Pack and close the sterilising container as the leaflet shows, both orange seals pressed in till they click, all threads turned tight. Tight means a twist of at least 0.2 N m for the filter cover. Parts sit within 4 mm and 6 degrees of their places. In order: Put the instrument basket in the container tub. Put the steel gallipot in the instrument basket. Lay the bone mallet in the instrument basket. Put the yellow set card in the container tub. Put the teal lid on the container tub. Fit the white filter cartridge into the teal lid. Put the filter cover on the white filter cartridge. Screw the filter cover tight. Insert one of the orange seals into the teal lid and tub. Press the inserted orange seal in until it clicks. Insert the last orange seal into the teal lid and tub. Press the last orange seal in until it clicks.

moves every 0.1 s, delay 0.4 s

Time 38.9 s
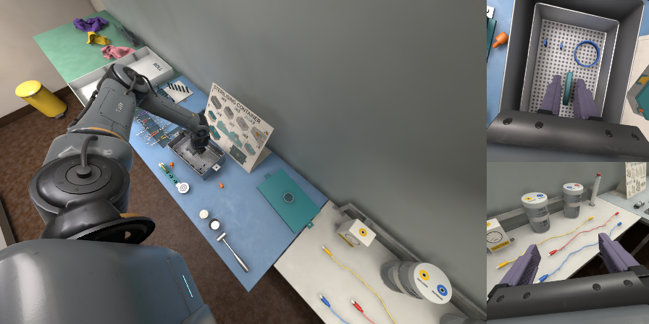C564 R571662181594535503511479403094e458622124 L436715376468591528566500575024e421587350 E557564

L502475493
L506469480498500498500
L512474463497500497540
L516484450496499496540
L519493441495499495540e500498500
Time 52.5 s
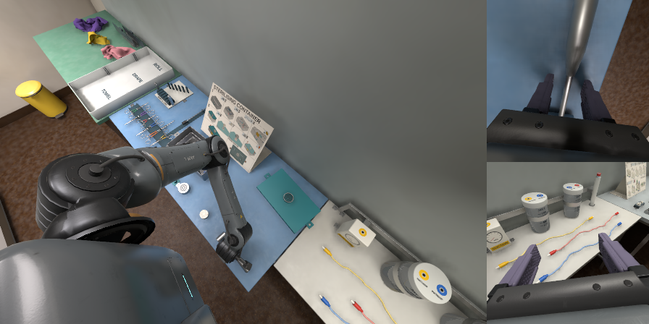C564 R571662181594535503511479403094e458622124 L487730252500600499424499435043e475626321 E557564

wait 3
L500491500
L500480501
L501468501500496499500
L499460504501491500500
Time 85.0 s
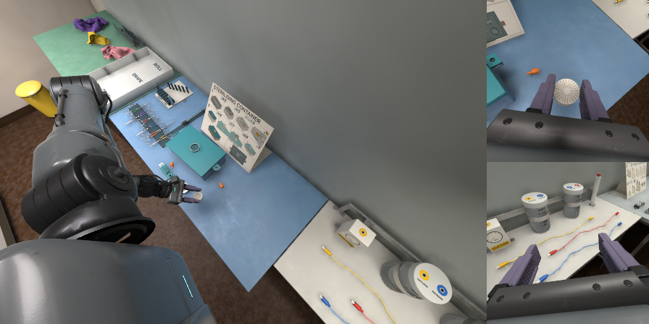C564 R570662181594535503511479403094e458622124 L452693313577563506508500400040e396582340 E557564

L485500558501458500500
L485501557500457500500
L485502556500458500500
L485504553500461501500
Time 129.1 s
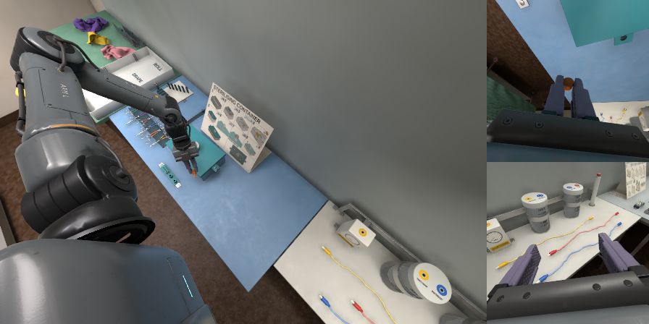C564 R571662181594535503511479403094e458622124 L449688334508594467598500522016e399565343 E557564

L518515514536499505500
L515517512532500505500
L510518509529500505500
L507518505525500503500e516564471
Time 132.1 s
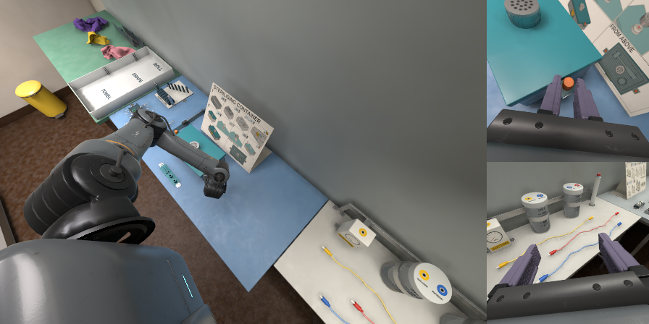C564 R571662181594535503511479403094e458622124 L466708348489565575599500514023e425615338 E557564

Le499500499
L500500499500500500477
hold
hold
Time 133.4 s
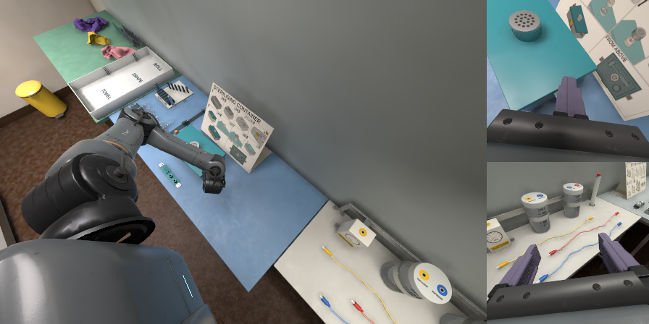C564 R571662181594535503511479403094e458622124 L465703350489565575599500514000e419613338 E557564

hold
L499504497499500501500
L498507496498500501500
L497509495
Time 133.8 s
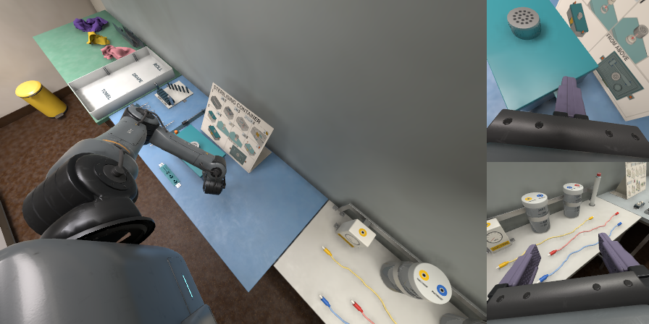C564 R570662181594535503511479403094e458622124 L465704350489565575599500514000e420613338 E557564

L497510494497500500500
hold
hold
hold
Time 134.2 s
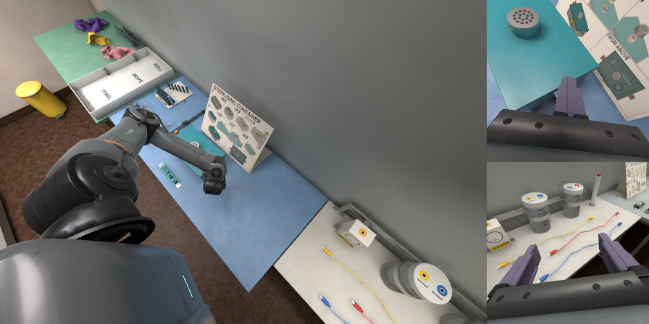C564 R571662181594535503511479403094e458622124 L465704350489565576599500514000e421613338 E557564

L500504496498499500500
L501498498499499500500
L502491499
L502482502500501500540
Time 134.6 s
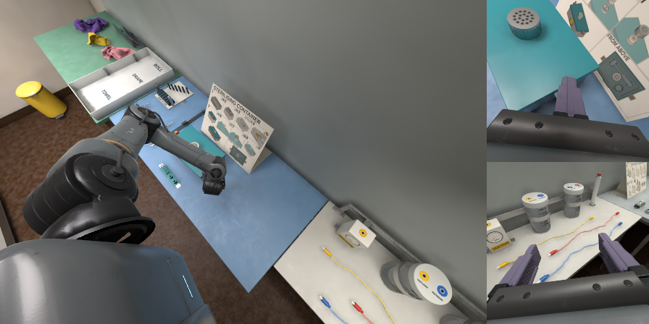C564 R571663181594535503511479403094e458622124 L465704350489565576599500514000e421613338 E557564

L499474506500500500540
L498469510500500500540
L497466515500500500540
L498466517500500500540
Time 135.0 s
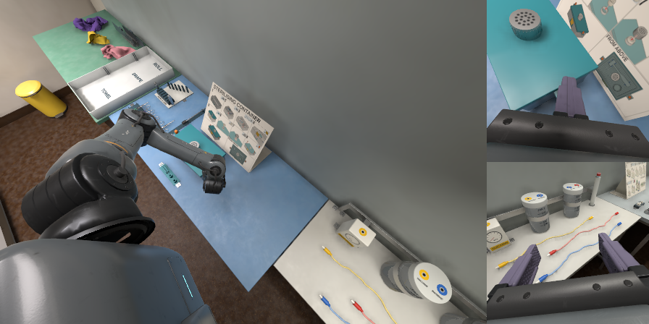C564 R571662181594535503511479403094e458622124 L465701350489565575599500515000e418614337 E557564

L498473515500500500540
L499481510501500500540
L500490506501500500540
L500497502501500500533
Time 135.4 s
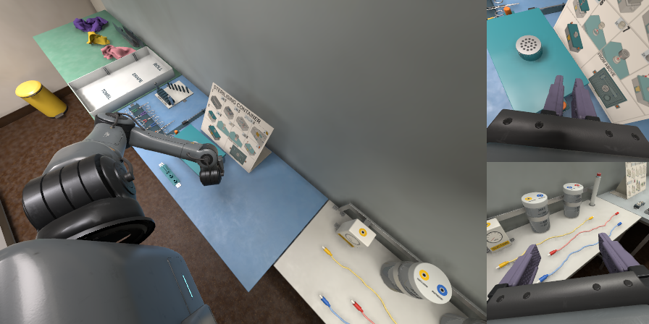C564 R571662181594535503511479403094e458622124 L464686356489565575599501514032e401611331 E557564

hold
hold
hold
hold
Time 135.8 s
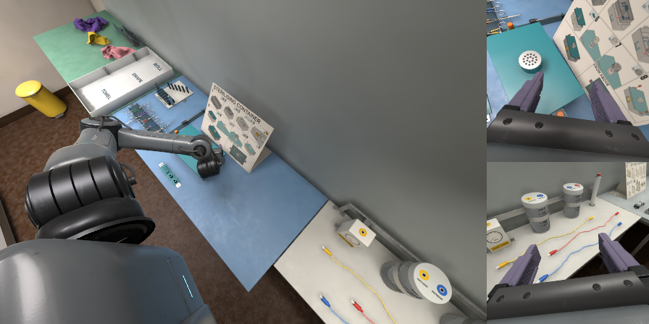C564 R571662181594535503511479403094e458622124 L464681359489565575599501514090e397610328 E557564

hold
hold
hold
hold
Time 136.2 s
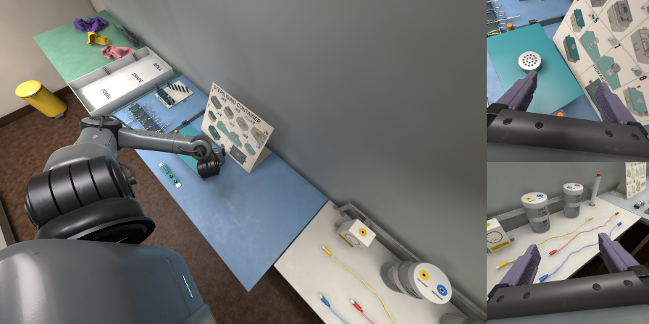C564 R571662181594535503511479403094e458622124 L464681359489565575599501514094e398610329 E557564

hold
hold
hold
hold
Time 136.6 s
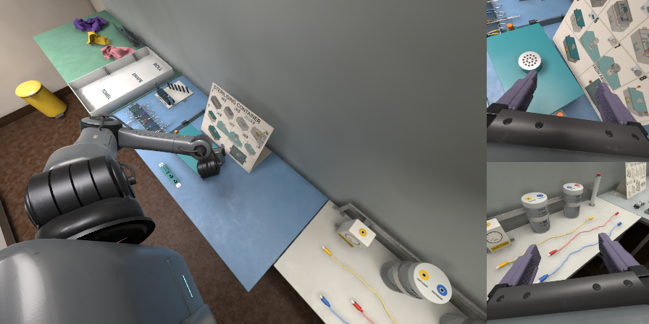C564 R571662181594535503511479403094e458622124 L464681359489565575599501514094e398610329 E557564

done
